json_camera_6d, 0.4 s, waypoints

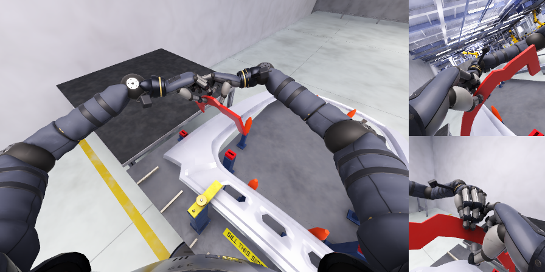R 3 -133 537, -63 74 24, -78 -61 -15, 33, tips 12 12 110, 19 77 110, 7 44 68, -10 42 59, -21 40 53. L 4 -129 509, 70 40 59, -66 69 31, 4, tips 16 -41 124, 24 -63 125, 6 -58 126, -10 -43 56, -22 -42 51. Base. Head 0 50. Camera 759, 0 -64 -77
{"right": {"position": [0.003, -0.133, 0.537], "rotation": [-0.036, 0.276, -0.960, -0.777, -0.612, -0.146], "gripper": 0.033, "thumb": [0.012, 0.012, 0.110], "index": [0.019, 0.077, 0.110], "middle": [0.007, 0.044, 0.068], "ring": [-0.010, 0.042, 0.059], "little": [-0.021, 0.040, 0.053]}, "left": {"position": [0.004, -0.129, 0.509], "rotation": [0.280, 0.607, -0.744, -0.657, 0.686, 0.313], "gripper": 0.004, "thumb": [0.016, -0.041, 0.124], "index": [0.024, -0.063, 0.125], "middle": [0.006, -0.058, 0.126], "ring": [-0.010, -0.043, 0.056], "little": [-0.022, -0.042, 0.051]}, "base": [0.000, 0.000, 0.000], "head": [0.001, 0.874]}

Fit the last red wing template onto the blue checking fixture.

{"right": {"position": [0.005, -0.136, 0.535], "rotation": [-0.035, 0.279, -0.960, -0.779, -0.609, -0.148], "gripper": 0.038, "thumb": [0.015, 0.013, 0.109], "index": [0.012, 0.088, 0.111], "middle": [0.007, 0.043, 0.074], "ring": [-0.010, 0.040, 0.066], "little": [-0.021, 0.039, 0.059]}, "left": {"position": [0.005, -0.128, 0.508], "rotation": [0.274, 0.607, -0.746, -0.657, 0.685, 0.315], "gripper": 0.000, "thumb": [0.015, -0.058, 0.117], "index": [0.022, -0.057, 0.123], "middle": [0.005, -0.048, 0.121], "ring": [-0.010, -0.043, 0.056], "little": [-0.021, -0.041, 0.051]}, "base": [0.000, 0.000, 0.000], "head": [0.001, 0.874]}
